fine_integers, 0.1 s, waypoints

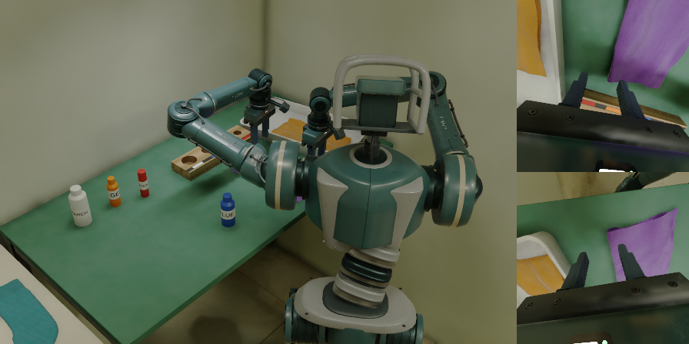R 322 142 70, 1 0 -100, -89 45 -1, 48. L 419 334 71, 2 1 -100, -89 45 -1, 48. Base. Camera -1121 81 1073, 80 13 -59, 16 -99 -1
32190,14163,7022,-16450,26648,-47,4830,41857,33355,7115,-16413,26571,-69,4765,0,0,0

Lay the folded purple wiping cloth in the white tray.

30700,14812,3491,-16467,26676,16,4830,40364,33989,3488,-16367,26699,-38,4765,-14,4,0
